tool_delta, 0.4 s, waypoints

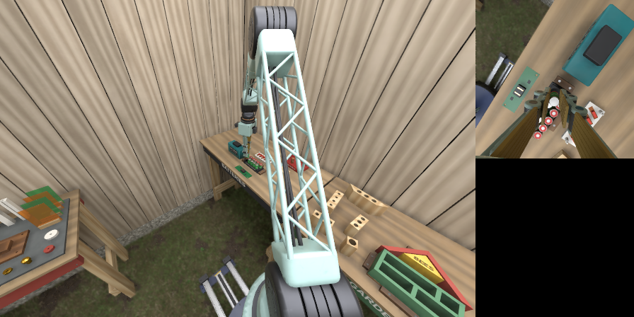R 63 648 923, 0 100 0, 44 0 90, 20. Base. Camera 740, 0 60 80, 100 0 0

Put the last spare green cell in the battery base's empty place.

R500500526500500500480 B500500500
